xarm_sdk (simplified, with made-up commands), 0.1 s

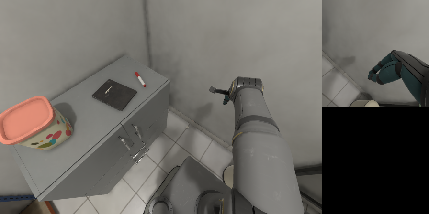R 423 193 923, 0 0 -100, 100 6 0, 0, tips 12 32 104, 15 40 105, 6 36 58. Base. Head 40 57. Camera -7 205 1374, 42 35 -84, 64 -77 0
arm.set_servo_cartesian([423.2, 193.0, 923.2, 179.8, 0.1, 93.6])
arm.set_gripper_position(0)
arm.move_thumb(12.1, 31.8, 104.4)
arm.move_index(15.4, 40.4, 104.7)
arm.move_middle(5.6, 36.3, 57.9)
base.move(0.0, 0.0, 0.0)
head.move(40.1, 57.1)

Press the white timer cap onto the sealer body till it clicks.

arm.set_servo_cartesian([422.9, 193.2, 923.3, 179.7, 0.1, 93.6])
arm.set_gripper_position(2)
arm.move_thumb(12.5, 36.5, 102.7)
arm.move_index(15.4, 41.2, 104.6)
arm.move_middle(5.6, 36.3, 58.9)
base.move(0.9, 6.7, -0.1)
